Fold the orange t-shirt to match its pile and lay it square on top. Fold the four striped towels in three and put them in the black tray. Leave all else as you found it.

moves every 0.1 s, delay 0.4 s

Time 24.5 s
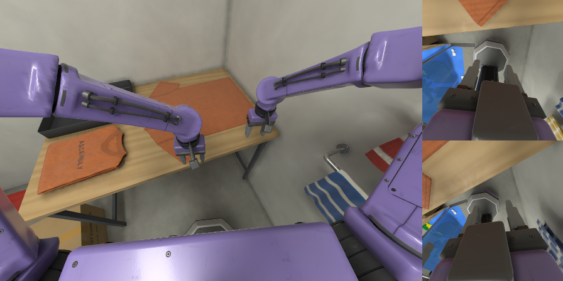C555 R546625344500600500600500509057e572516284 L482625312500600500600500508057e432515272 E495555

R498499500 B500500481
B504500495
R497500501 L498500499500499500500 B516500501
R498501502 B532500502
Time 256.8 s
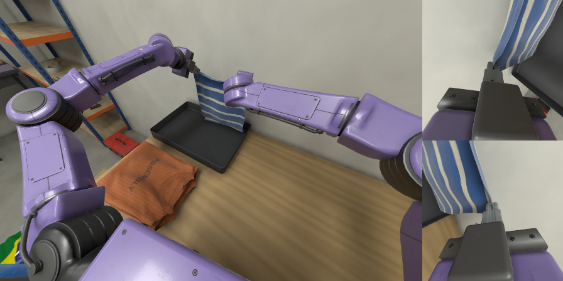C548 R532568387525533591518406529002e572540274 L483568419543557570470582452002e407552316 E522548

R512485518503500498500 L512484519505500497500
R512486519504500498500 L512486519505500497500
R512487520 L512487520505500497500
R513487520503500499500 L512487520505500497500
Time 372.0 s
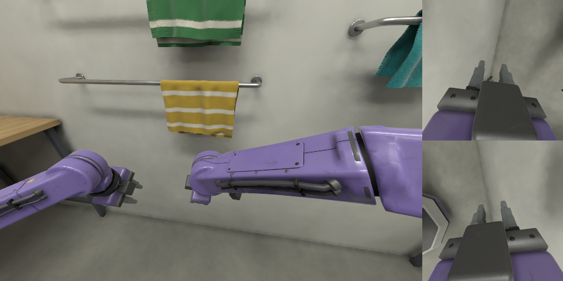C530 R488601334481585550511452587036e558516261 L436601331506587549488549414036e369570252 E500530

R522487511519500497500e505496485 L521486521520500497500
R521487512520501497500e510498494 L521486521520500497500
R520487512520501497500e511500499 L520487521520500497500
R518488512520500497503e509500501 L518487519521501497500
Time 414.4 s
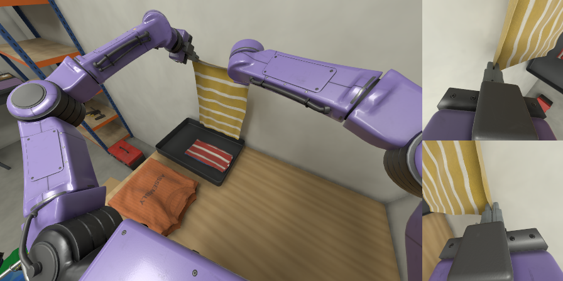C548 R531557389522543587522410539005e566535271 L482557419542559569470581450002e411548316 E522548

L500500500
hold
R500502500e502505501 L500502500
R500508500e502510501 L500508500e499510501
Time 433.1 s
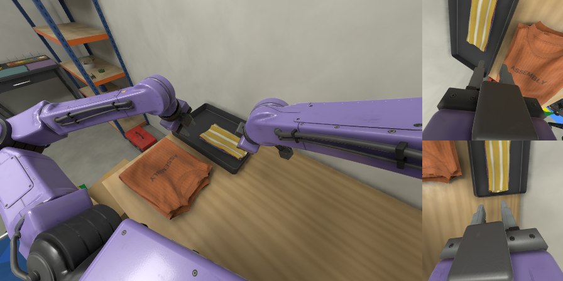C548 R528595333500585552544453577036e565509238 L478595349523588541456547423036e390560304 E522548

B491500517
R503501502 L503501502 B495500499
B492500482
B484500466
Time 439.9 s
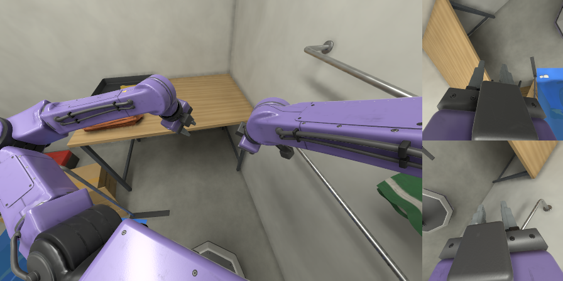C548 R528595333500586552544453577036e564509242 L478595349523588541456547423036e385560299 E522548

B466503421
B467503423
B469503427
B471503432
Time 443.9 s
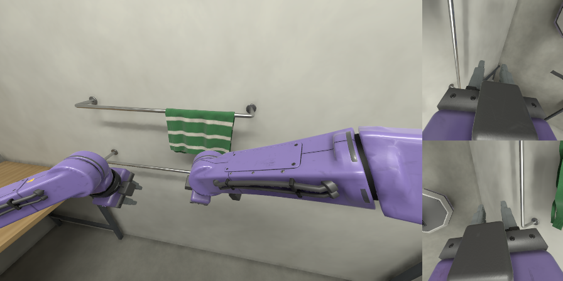C530 R488601334481586548512453588036e556516260 L435602331506588547488547413036e369567251 E500530

Re508519497 Le503512501
Re508521497 Le503512501
Re509522497 Le504513501
Re508523497 Le504513501
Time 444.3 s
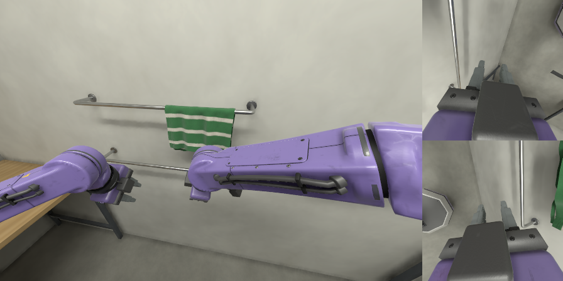C530 R488597334481585548512453588036e558515259 L435598331506588547488547413036e370565251 E500530

Re507523497 Le504513502
Re506522497 Le504513502
Re504520497 Le504512501
Re503518498 Le503510501
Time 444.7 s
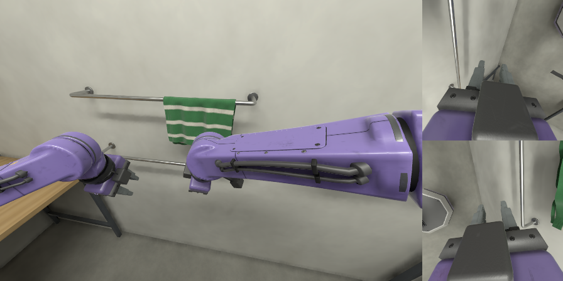C530 R488588334481585548512453588036e561515258 L435588331506588547488547413036e371561252 E500530

R500500500e503515498 Le503509501
Re502512499 L500500500e502507501
L500501500
hold
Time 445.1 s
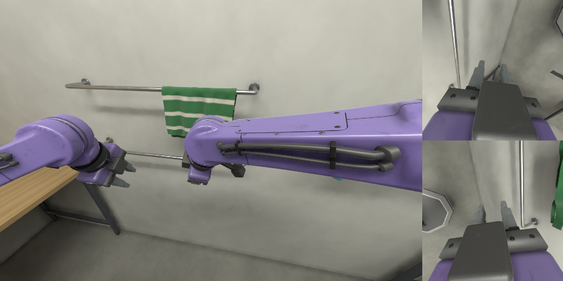C530 R488580334481585548512453588036e563514257 L435581331506588547488547413036e372558252 E500530

hold
hold
R503503501502500500500e502501499 L503501503502500500500
R506504503505500499500e505501497 L507502506505500499500
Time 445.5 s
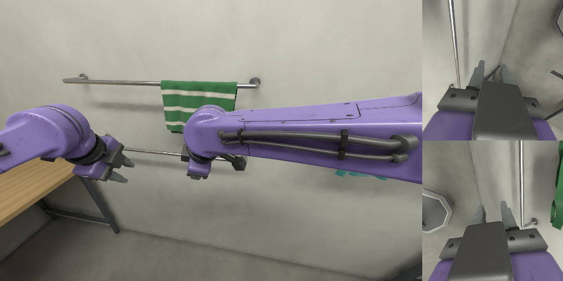C530 R488576334481585548512453588036e564515256 L435577331506588547488547413036e373556252 E500530

R510505505509500499500e507500494 L511504510510501498500
R512506506513500498503e506498491 L514505513513501498503
R515507508516501497500e504496487 L516506517516500497500
R517507509519501497503e505497489 L518506519518500497500
R518507510519501497500e507499493 L519506520519501497500
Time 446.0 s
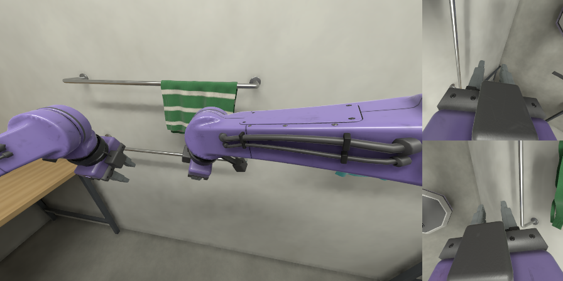C530 R489577334481584550512451586036e565514256 L436577332506587549488549414036e373556253 E500530

R517506509520500497500e508500497 L519505519520501497503
R517505510520500496500e505501500 L518504519520501497500
R515504510520500497503e501500500 L517503518520501497500
R514503510520501497500e497500502 L516502517520501497500
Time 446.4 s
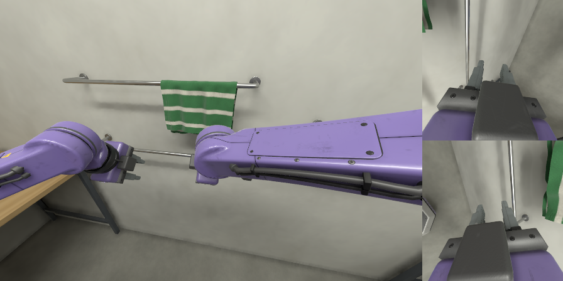C530 R494579337484574566511435575040e567514253 L442579338509576564490565425039e373559253 E500530

R513503510520501497500e496501506 L515502517520501496503
R512502510519500497500e497504513 L513501517520501496500
R510502510519500497504e499506520 L512501516520501496500
R509501510520500497500e498508525 L510501515520501497500
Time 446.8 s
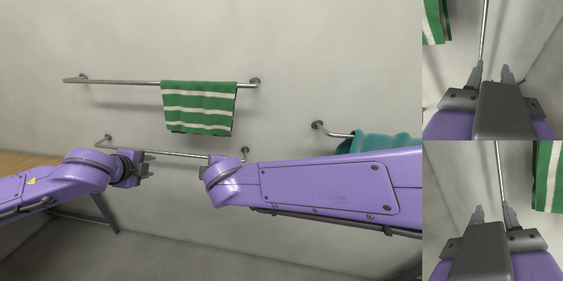C530 R501581341487553584508416554043e568514252 L449581346512555583492584446042e372562256 E500530

R506501509519501497500e497510527 L509500513519501497500
R503500506513500498500e497508519 L505500509513501498500e503498506
Le505485500
R501499500502500500500 Le506476495
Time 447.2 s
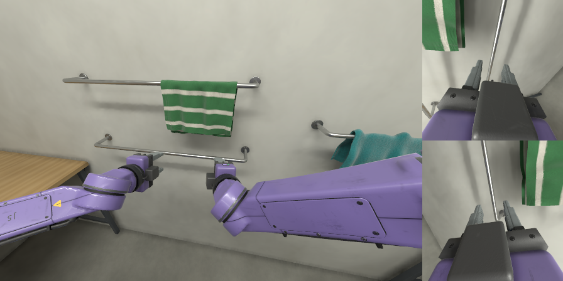C530 R505582345489531595505405531047e568516258 L454581352515531594496595469045e373565260 E500530

Le508473494
Le511471494
Le512468493
Le515466492
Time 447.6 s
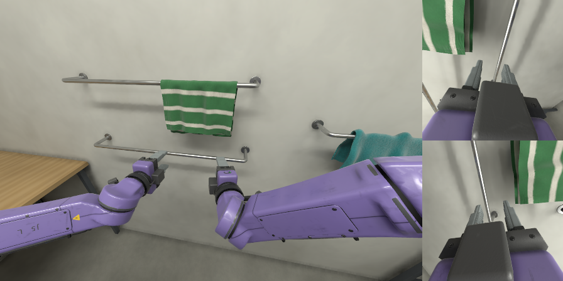C530 R506583347490517598502402517047e567517263 L456582355516517597497599483045e375561260 E500530

Le518465492
Le521464491
R500499501501500500500 L500500501501499500503e523467494
R501500505507500499500e498506513 L501500506507499499500e517483506
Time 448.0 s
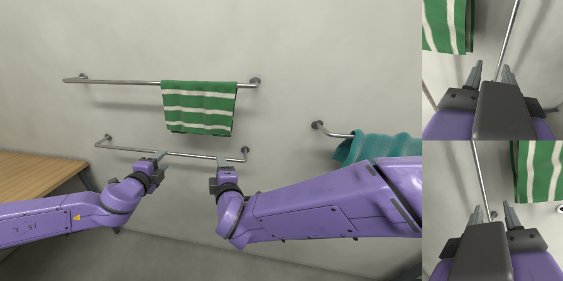C530 R506582347490516598503401517047e567517263 L456581355517517597497599483045e377553259 E500530

R502500508513500498500e496511523 L502500509513500498500e507502518
R502501509514500498500e492511523 L502500510514500498500
R501500507512500498500e489508515 L503501509512500498500e504508519
R501498505510500498500e488506510 L506503505509500498500e535474515
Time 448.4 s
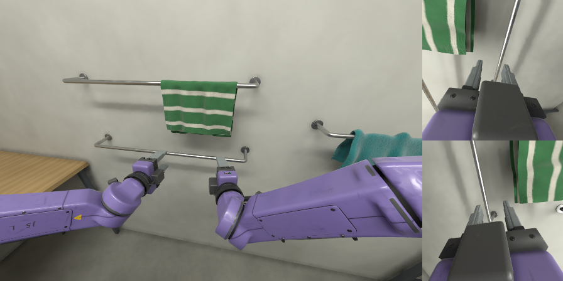C530 R506582347490516598503401516047e567517263 L456581355516516597497599484047e384540256 E500530

R501497503510500498500 L503500504510500498500e573443507
R503497506512500498500 L500494507514500498500e590442508
R504496508516500498500 L499490511517500497500e563475518
R502494511518500497500 L501492512519500497500e525506529
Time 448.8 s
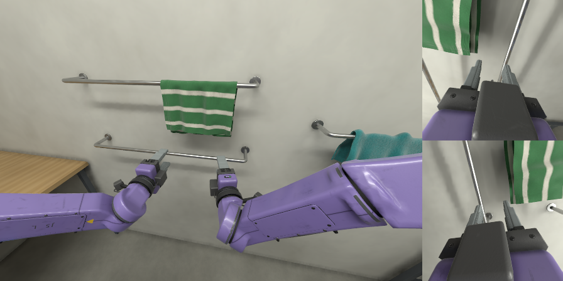C530 R507583350490501600500400501047e565521270 L457581358516501599500600499048e387541262 E500530

R499494511519500496500 L499494512519500496500e502522534
R499492510519500496500 L499493511519499496500e497526533
R502491509519500497500e481514515 L501490510520499496500e498526530
R503489509519500498500e483514514 L503489509520500497500e500526528
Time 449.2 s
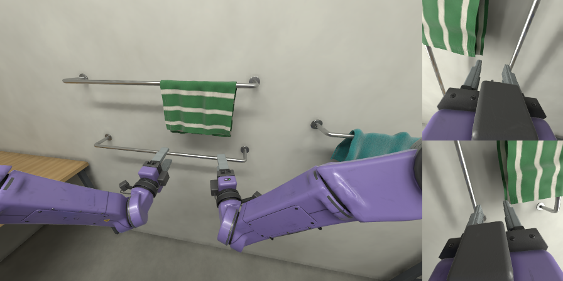C530 R507581353490482598497402482047e557525276 L457579362517481597503598519048e412526270 E500530

R502489509519500497500 L502489508520500497500e503524525
R500488509519500497500 L500488508520500497500e506522523
R501488508518500497500 L501488508519500497500e508521521
R502488508517500497500 L502488506518500497500e509519518
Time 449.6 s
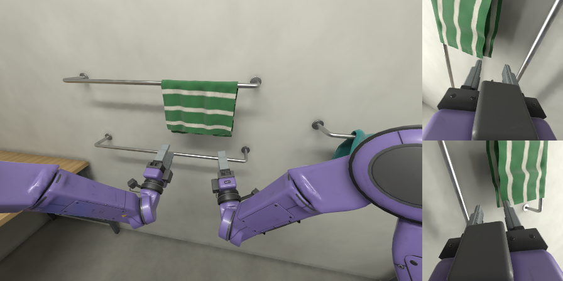C530 R508578356489460591493409459047e551530282 L458576366515457589507590543048e413535282 E500530

R503488507515500497500 L501489504516500497500e509516514
R502490505512500498500 L500491502512500498500e508512510
R501493503509500499500 L500493502509500498500e505508507
R500496501505500499500 L500496501505500499500
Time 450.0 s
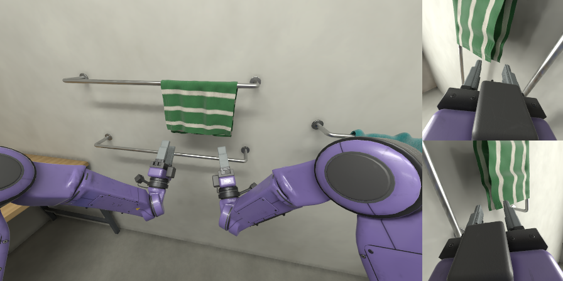C530 R509574359487442580490420440047e550535287 L458573369513437577510578562048e415542288 E500530

hold
R500499500
L500499499
hold
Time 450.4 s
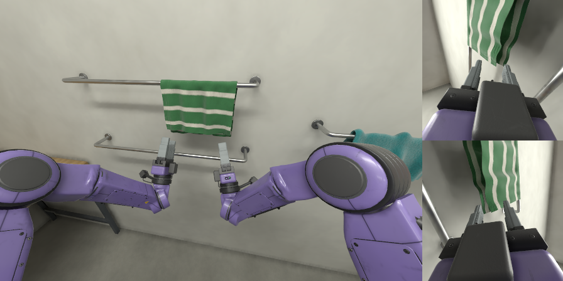C530 R509570362485429569488432427047e551540291 L458569370511424564513565575048e418547293 E500530

hold
hold
R500498501 L501499500
R500496501 L501497501e506496500
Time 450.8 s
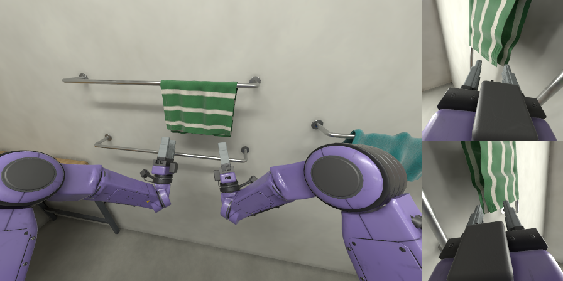C530 R509570362485428568488433427047e551540291 L458569370511424564513565575048e418547293 E500530

R501493502 L501495502e509494499
R502492503501501500500 L501493502e511492498
R502491505 L500493503e511493498
R502490507 L500492505e511493498
R502490508 L501492507e512494499
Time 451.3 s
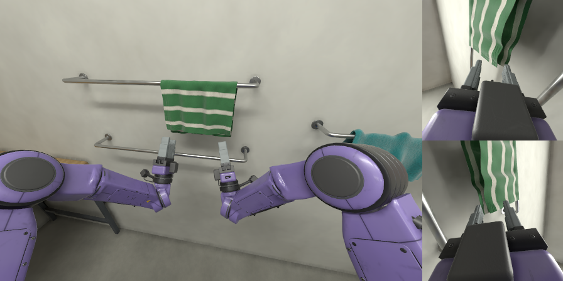C530 R509569362485429568488433427047e551539290 L459568370511424564513565575048e420546293 E500530

R503491508 L501493507e513495499
R503493508 L502493508500500500500e514495500
R503494508 L502493510e515496500
R502495510 L502493510e516496500
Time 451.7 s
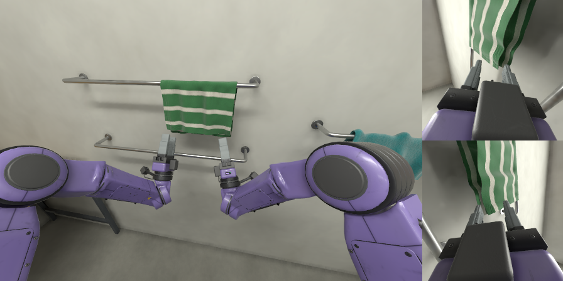C530 R510565364485428568487433426047e549537289 L459565372511423563513564575048e424543292 E500530

R502495511 L501492510e516496499
R502494510 L501491508e515494497
R502492507 L501489505e514493496
R501490504 L501488502e512492495
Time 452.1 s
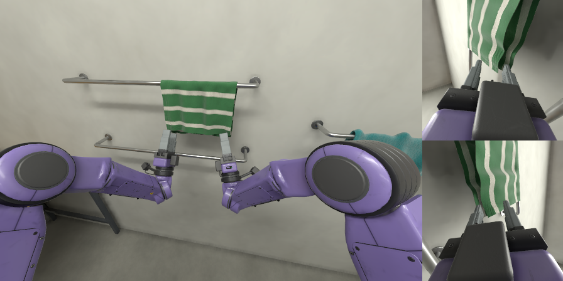C530 R511563367485428568487434426047e548536288 L459563375511423563512564576048e429541292 E500530

R500488502 L500487501e511491494
R500489500 L499489500e508493494
R500491498 L500492498
R499495495 L499496495
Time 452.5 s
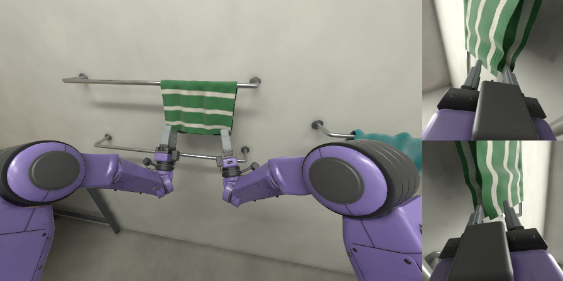C530 R511561371485428568487433426047e547536287 L460560378511423563513564576048e433539291 E500530

R498497492 L499498493
R498499489 L498499492
R498499488 L499500491
R499499490 L499499492
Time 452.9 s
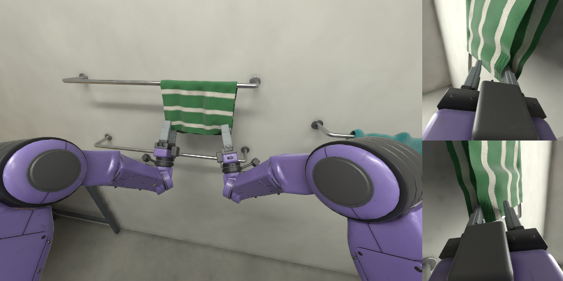C530 R511557371485428568487433427047e547534285 L460556378511423563513564575048e436536289 E500530

R499499492 L499500494
hold
L500500499
hold
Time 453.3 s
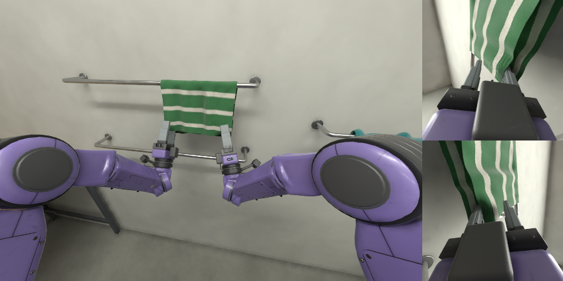C530 R511556368485428568487433427047e547532283 L459555375511424564512565575048e435535287 E500530

hold
hold
hold
hold
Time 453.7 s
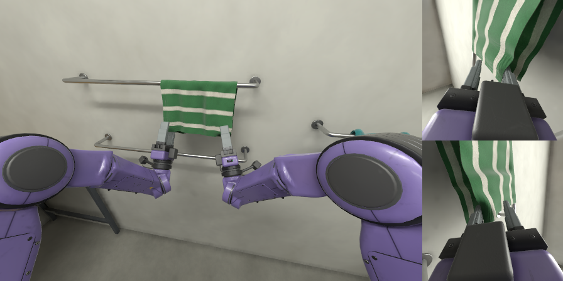C530 R510556366485428568487433427047e548531283 L459555374511424564513564575048e434534286 E500530

hold
R500501500500500500489 L500500500501500500488
R500502501 L500502501
R500503504500500500487 L500503503500500500488
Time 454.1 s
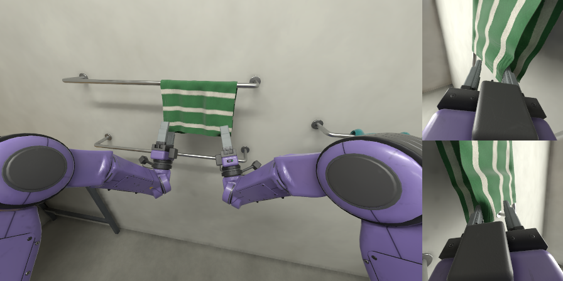C530 R510556366485428568487433426047e548531283 L459555374511424564513564575048e434534286 E500530

R501504505 L501504505
R501505505500500500490 L501504506500500500488
R501505505 L501505506
R501505505500500500493 L501505506500500500488
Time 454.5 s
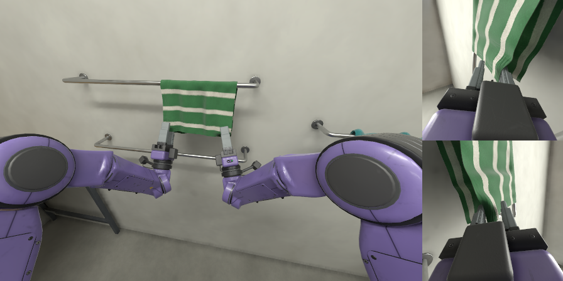C530 R510556366485428568487433427036e548532283 L459555374511423563512564576036e434535287 E500530

R501505505500500500493 L501505505
R501504505500500500495 L501505505
R500503503500500500495
R500502502500500500495
